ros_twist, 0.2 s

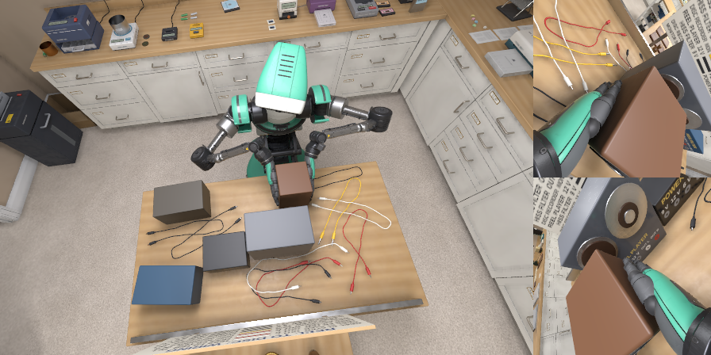R 554 -17 175, 39 88 -27, 69 -47 -56, 29, tips 52 105 74, 26 144 96, 4 154 101, -18 146 96, -40 124 82. L 546 -6 162, 37 -89 -27, -68 -46 57, 29, tips 54 -104 74, 27 -143 97, 4 -153 102, -18 -145 98, -40 -122 86. Base. Camera 949 -119 1110, -43 0 -90, 11 99 -5

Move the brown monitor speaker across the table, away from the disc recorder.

right_twist: {linear: {x: 0.000, y: 0.000, z: 0.000}, angular: {x: 0.00, y: 0.00, z: 0.00}}
right_gripper: {position: 0.014}
right_thumb: {thumb_x: -0.008, thumb_y: 0.002, thumb_z: -0.004}
right_index: {index_x: 0.000, index_y: 0.000, index_z: 0.000}
right_middle: {middle_x: 0.000, middle_y: 0.000, middle_z: 0.000}
right_ring: {ring_x: 0.000, ring_y: 0.000, ring_z: 0.000}
right_little: {little_x: 0.001, little_y: -0.004, little_z: 0.010}
left_twist: {linear: {x: 0.000, y: 0.000, z: 0.000}, angular: {x: 0.00, y: 0.00, z: 0.00}}
left_gripper: {position: 0.025}
left_thumb: {thumb_x: 0.006, thumb_y: 0.005, thumb_z: 0.000}
left_index: {index_x: 0.000, index_y: 0.000, index_z: 0.000}
left_middle: {middle_x: 0.000, middle_y: 0.000, middle_z: 0.000}
left_ring: {ring_x: 0.000, ring_y: 0.000, ring_z: 0.000}
left_little: {little_x: 0.000, little_y: -0.002, little_z: -0.005}
cmd_vel: {linear: {x: 0.000, y: 0.017}, angular: {z: 0.00}}
